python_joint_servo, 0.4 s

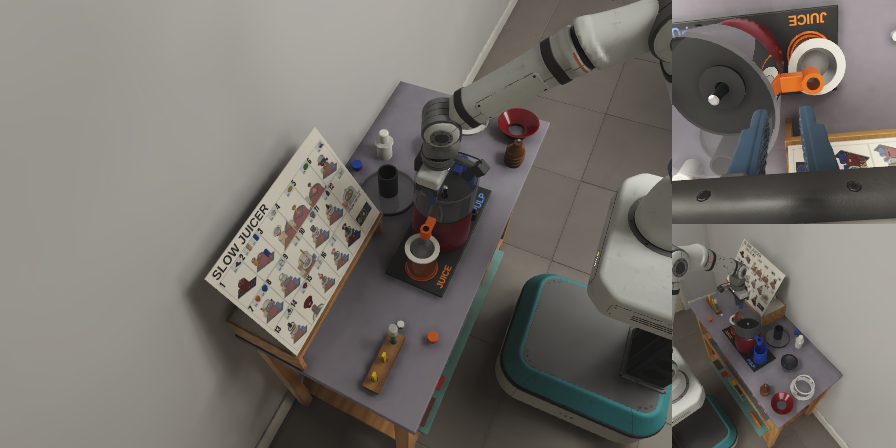R joints -20 23 107 0 50 23, 531 166 284, 0 0 -100, 5 100 0, 23. Torso joints 542. Camera 349 774 1177, 33 -43 -84, -89 -45 -12
arm.servo_j([-0.342, 0.402, 1.864, -0.007, 0.875, 0.393])
arm.gripper.move(0.023)
torso.move(0.542)

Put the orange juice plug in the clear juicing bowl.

arm.servo_j([-0.475, 0.453, 1.890, -0.008, 0.799, 0.526])
arm.gripper.move(0.042)
